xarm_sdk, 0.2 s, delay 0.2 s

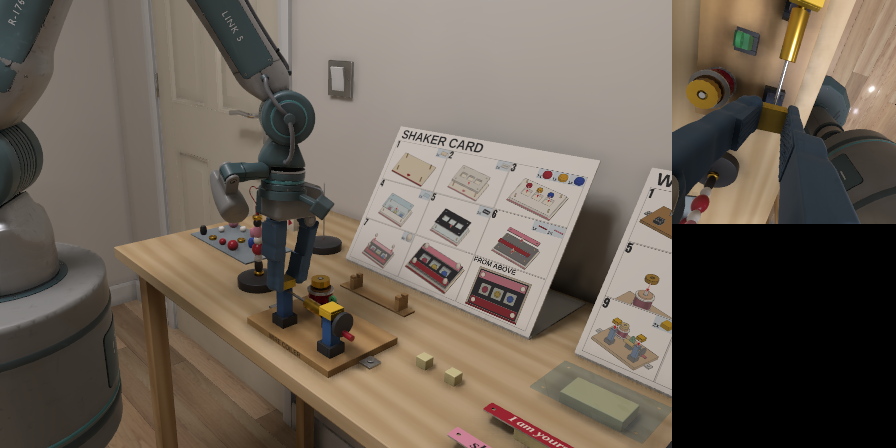R 410 -126 888, -7 -3 -100, -95 -31 8, 23. Base. Camera 177 -872 1245, 38 87 -32, 92 -40 2
arm.set_servo_cartesian([410.4, -125.6, 887.5, 175.6, -0.3, -71.8])
arm.set_gripper_position(222)
base.move(0.0, 0.0, 0.0)

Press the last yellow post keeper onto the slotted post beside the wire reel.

arm.set_servo_cartesian([411.0, -125.5, 884.6, 175.8, -0.1, -71.7])
arm.set_gripper_position(5)
base.move(-0.1, -0.1, 0.0)
